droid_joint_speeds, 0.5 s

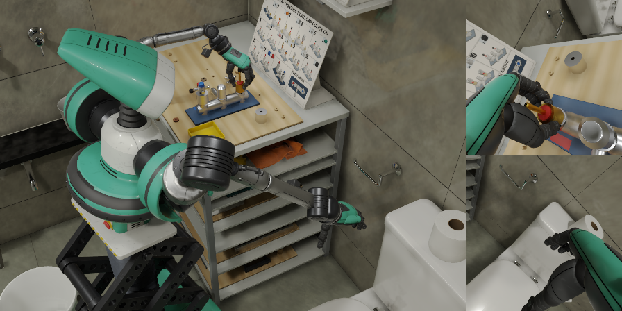R joints 25 146 -51 128 -7 13 129, 363 -467 932, 0 0 -100, 100 0 0, 96, tips 15 -12 123, 21 106 124, 4 106 125, -13 107 122, -28 104 102. L joints 100 54 -88 77 112 -60 -39, 620 238 928, 1 -2 -100, -55 83 -2, 23, tips 20 -26 124, 25 -65 126, 6 -63 125, -10 -43 56, -22 -41 51. Torso joints 199. Base. Camera -407 -1041 2045, 45 59 -67, 77 -63 -4

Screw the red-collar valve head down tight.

[0.00, 0.00, 0.00, 0.00, 0.00, 0.00, 0.00, 0.00, 0.000, 0.000, 0.000, 0.000, 0.000, 0.000, 0.000, 0.000, 0.000, 0.000, 0.000, 0.000, 0.000, 0.000, 0.000, -0.02, -0.03, 0.03, -0.06, 0.05, -0.08, -0.15, 0.92, -0.003, 0.000, 0.000, 0.000, 0.000, 0.000, 0.000, 0.000, 0.000, 0.000, 0.000, 0.000, 0.000, 0.000, 0.000, 0.000, 0.000, 0.000, 0.000]
